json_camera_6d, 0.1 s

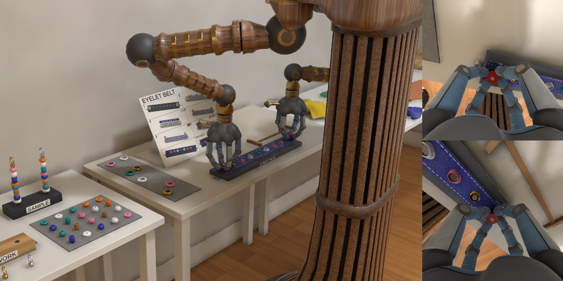R 349 -28 2451, -1 93 38, 63 -29 73, 22, tips 0 -21 178, 20 -3 178, 7 20 177, -22 7 178. L 48 93 2147, -1 93 38, -30 -36 88, 23, tips 0 22 178, 21 -5 178, -5 -21 178, -21 6 179. Base. Camera 942, 1 -93 -38
{"right": {"position": [0.349, -0.028, 2.451], "rotation": [-0.781, -0.243, 0.576, 0.625, -0.289, 0.725], "gripper": 0.022, "thumb": [0.000, -0.021, 0.178], "index": [0.020, -0.003, 0.178], "middle": [0.007, 0.020, 0.177], "ring": [-0.022, 0.007, 0.178]}, "left": {"position": [0.048, 0.093, 2.147], "rotation": [-0.954, 0.104, -0.280, -0.299, -0.364, 0.882], "gripper": 0.023, "thumb": [0.000, 0.022, 0.178], "index": [0.021, -0.005, 0.178], "middle": [-0.005, -0.021, 0.178], "ring": [-0.021, 0.006, 0.179]}, "base": [0.000, 0.000, 0.000]}

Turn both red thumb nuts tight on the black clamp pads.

{"right": {"position": [0.350, -0.028, 2.450], "rotation": [-0.494, -0.330, 0.804, 0.869, -0.177, 0.462], "gripper": 0.006, "thumb": [0.000, -0.012, 0.173], "index": [0.006, 0.008, 0.170], "middle": [-0.009, 0.007, 0.170], "ring": [-0.006, -0.009, 0.169]}, "left": {"position": [0.049, 0.092, 2.147], "rotation": [-0.996, -0.042, 0.080, 0.090, -0.374, 0.923], "gripper": 0.008, "thumb": [0.000, 0.010, 0.173], "index": [0.005, 0.008, 0.169], "middle": [0.007, -0.005, 0.169], "ring": [-0.003, -0.007, 0.169]}, "base": [0.000, 0.000, 0.000]}
